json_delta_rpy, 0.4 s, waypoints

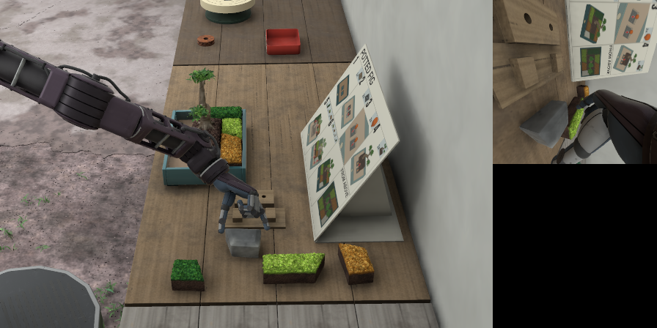R 494 -550 62, -30 -64 -71, 91 -42 -1, 57, tips 12 -8 104, 13 87 104, 6 37 62, -8 34 55, -18 33 50. Base. Camera 23 -1422 957, 39 70 -59, 87 -50 -2

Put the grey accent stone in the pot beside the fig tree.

{"arm": {"position": {"x": -0.9, "y": 1.9, "z": -26.5}, "rotation": {"roll": -0.2, "pitch": -0.4, "yaw": -0.5}, "thumb": {"thumb_x": 0.0, "thumb_y": -0.1, "thumb_z": 0.0}, "index": {"index_x": -0.8, "index_y": -0.1, "index_z": -0.1}, "middle": {"middle_x": 0.0, "middle_y": 0.1, "middle_z": -0.4}, "little": {"little_x": 0.2, "little_y": -0.1, "little_z": 0.0}}}
